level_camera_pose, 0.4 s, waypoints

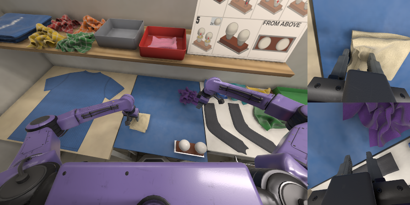R 326 627 381, 0 100 0, 52 0 85, 34. L -140 677 297, 4 100 -2, 98 -5 -19, 43. Base. Head 0 57. Camera 695, 0 84 54, 100 0 0
R582657345500600500552500585034 L465669324504600498598495481043 B500500500 E500500

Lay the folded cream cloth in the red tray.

R582657345500600500551500586034 L465671324504600499598495481038 E501500
